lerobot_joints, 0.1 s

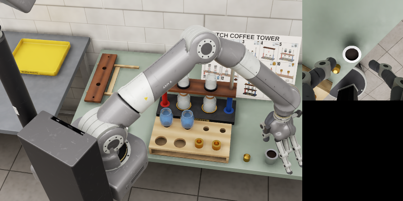R joints 22 60 -26 83 18 53 46, 549 -396 108, -1 0 -100, -49 -87 0, 69, tips 0 -47 176, 30 123 159, 0 45 178, -30 125 157. Torso joints 833. Base. Camera -469 -607 1451, 53 42 -74, 55 -83 -7
{"j1.pos": 21.8, "j2.pos": 60.1, "j3.pos": -26.0, "j4.pos": 82.6, "j5.pos": 18.3, "j6.pos": 52.7, "j7.pos": 46.2, "grip.pos": 45, "thumb_x.pos": 0.0, "thumb_y.pos": -47.2, "thumb_z.pos": 175.6, "index_x.pos": 30.3, "index_y.pos": 122.8, "index_z.pos": 158.8, "middle_x.pos": 0.0, "middle_y.pos": 45.2, "middle_z.pos": 177.9, "ring_x.pos": -30.3, "ring_y.pos": 124.6, "ring_z.pos": 157.1, "t1.pos": 832.6, "forward.pos": 0.0, "left.pos": 0.0, "turn_left.pos": 0.0}

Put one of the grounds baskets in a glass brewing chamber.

{"j1.pos": 22.0, "j2.pos": 61.4, "j3.pos": -25.5, "j4.pos": 82.5, "j5.pos": 19.5, "j6.pos": 50.8, "j7.pos": 46.4, "grip.pos": 46, "thumb_x.pos": 0.0, "thumb_y.pos": -47.6, "thumb_z.pos": 175.7, "index_x.pos": 30.3, "index_y.pos": 125.2, "index_z.pos": 156.7, "middle_x.pos": 0.0, "middle_y.pos": 45.5, "middle_z.pos": 177.9, "ring_x.pos": -30.3, "ring_y.pos": 124.3, "ring_z.pos": 157.4, "t1.pos": 832.7, "forward.pos": -0.2, "left.pos": 0.0, "turn_left.pos": 0.0}
